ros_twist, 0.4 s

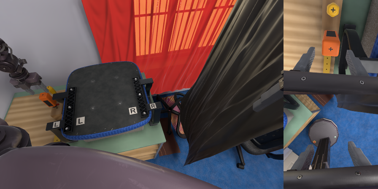R 322 -217 607, 0 0 -100, -17 -99 0, 69. L 361 697 267, 0 -1 -100, 49 -87 1, 64. Base. Head 17 55. Camera 124 24 846, 55 17 -82, 29 -96 0

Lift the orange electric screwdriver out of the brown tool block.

right_twist: {linear: {x: 0.000, y: 0.000, z: 0.000}, angular: {x: 0.00, y: 0.00, z: 0.00}}
right_gripper: {position: 0.069}
left_twist: {linear: {x: -0.004, y: -0.002, z: -0.039}, angular: {x: 0.03, y: 0.01, z: -0.01}}
left_gripper: {position: 0.064}
cmd_vel: {linear: {x: 0.000, y: 0.000}, angular: {z: 0.000}}
head: {pan: 0.00, tilt: 0.00}
